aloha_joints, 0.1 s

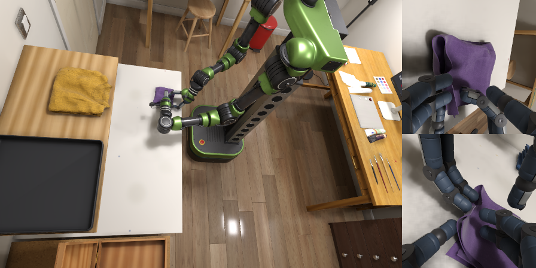R joints -44 -3 102 12 -55 69, 501 119 827, 85 16 -50, 43 -76 49, 24, tips 0 -21 145, 12 20 146, -12 20 147. L joints 14 14 79 88 -106 90, 532 123 856, 0 -73 -68, -4 -68 73, 40, tips 0 29 146, 12 -28 147, -12 -28 146. Torso joints 593. Base. Camera 644 854 2041, -24 -40 -89, -97 3 25
[0.244, 0.236, 1.383, 1.529, -1.846, 1.573, 0.32, 0.000, 0.029, 0.146, 0.012, -0.028, 0.147, -0.012, -0.028, 0.146, -0.770, -0.056, 1.783, 0.212, -0.957, 1.196, 0.19, 0.000, -0.021, 0.145, 0.012, 0.020, 0.146, -0.012, 0.020, 0.147, 0.593, 0.000, 0.000, 0.000]

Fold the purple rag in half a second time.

[0.257, 0.239, 1.380, 1.530, -1.859, 1.572, 0.32, 0.000, 0.029, 0.146, 0.012, -0.028, 0.147, -0.012, -0.027, 0.146, -0.766, -0.054, 1.782, 0.215, -0.959, 1.191, 0.19, 0.000, -0.021, 0.145, 0.012, 0.020, 0.146, -0.012, 0.020, 0.146, 0.593, 0.000, 0.000, 0.000]
